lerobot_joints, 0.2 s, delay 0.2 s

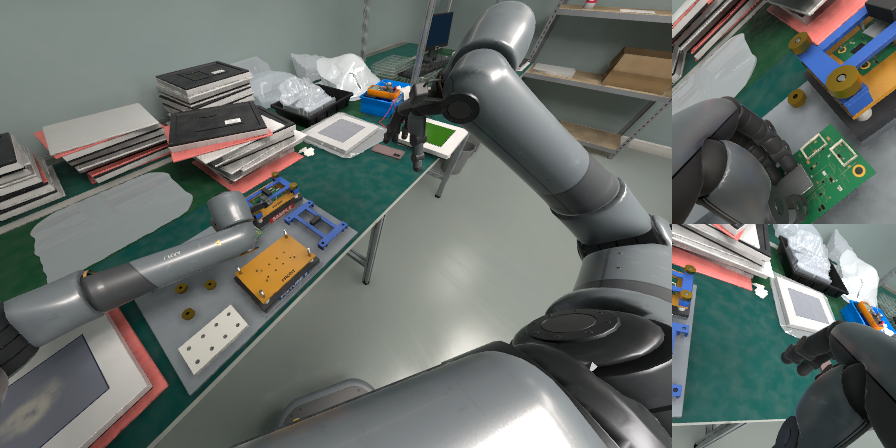R joints 25 71 3 133 67 -97 46, 505 -291 334, 0 0 -100, 100 0 0, 96, tips 17 -13 122, 29 106 123, 6 107 125, -18 107 121. L joints 56 48 -73 105 32 -88 104, 604 137 64, -1 1 -100, -85 -53 0, 20, tips 18 -28 123, 25 -65 124, 6 -64 124, -13 -40 59. Torso joints 594. Base. Camera 125 -23 596, 63 -19 -75, -29 -96 0
{"right_j1.pos": 24.8, "right_j2.pos": 71.0, "right_j3.pos": 3.2, "right_j4.pos": 132.8, "right_j5.pos": 67.0, "right_j6.pos": -96.9, "right_j7.pos": 45.5, "right_grip.pos": 100, "right_thumb_x.pos": 16.8, "right_thumb_y.pos": -12.7, "right_thumb_z.pos": 121.9, "right_index_x.pos": 29.1, "right_index_y.pos": 106.0, "right_index_z.pos": 123.5, "right_middle_x.pos": 5.6, "right_middle_y.pos": 107.0, "right_middle_z.pos": 124.6, "right_ring_x.pos": -18.0, "right_ring_y.pos": 106.8, "right_ring_z.pos": 121.1, "left_j1.pos": 55.9, "left_j2.pos": 48.1, "left_j3.pos": -73.2, "left_j4.pos": 105.0, "left_j5.pos": 31.8, "left_j6.pos": -87.8, "left_j7.pos": 103.9, "left_grip.pos": 21, "left_thumb_x.pos": 18.3, "left_thumb_y.pos": -28.2, "left_thumb_z.pos": 123.3, "left_index_x.pos": 25.2, "left_index_y.pos": -65.5, "left_index_z.pos": 123.9, "left_middle_x.pos": 5.6, "left_middle_y.pos": -63.5, "left_middle_z.pos": 123.9, "left_ring_x.pos": -13.3, "left_ring_y.pos": -40.4, "left_ring_z.pos": 59.3, "t1.pos": 594.2, "forward.pos": 0.0, "left.pos": 0.0, "turn_left.pos": 0.0}

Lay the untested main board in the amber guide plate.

{"right_j1.pos": 24.8, "right_j2.pos": 71.0, "right_j3.pos": 3.2, "right_j4.pos": 132.8, "right_j5.pos": 67.0, "right_j6.pos": -96.9, "right_j7.pos": 45.5, "right_grip.pos": 100, "right_thumb_x.pos": 16.8, "right_thumb_y.pos": -12.7, "right_thumb_z.pos": 121.9, "right_index_x.pos": 29.1, "right_index_y.pos": 105.9, "right_index_z.pos": 123.5, "right_middle_x.pos": 5.6, "right_middle_y.pos": 107.0, "right_middle_z.pos": 124.6, "right_ring_x.pos": -18.0, "right_ring_y.pos": 106.8, "right_ring_z.pos": 121.1, "left_j1.pos": 57.0, "left_j2.pos": 48.0, "left_j3.pos": -73.3, "left_j4.pos": 114.7, "left_j5.pos": 33.0, "left_j6.pos": -96.4, "left_j7.pos": 109.2, "left_grip.pos": 5, "left_thumb_x.pos": 18.6, "left_thumb_y.pos": -35.3, "left_thumb_z.pos": 121.8, "left_index_x.pos": 25.3, "left_index_y.pos": -63.6, "left_index_z.pos": 123.8, "left_middle_x.pos": 5.6, "left_middle_y.pos": -59.3, "left_middle_z.pos": 122.3, "left_ring_x.pos": -13.2, "left_ring_y.pos": -40.4, "left_ring_z.pos": 59.7, "t1.pos": 594.1, "forward.pos": 0.0, "left.pos": 0.0, "turn_left.pos": 0.0}
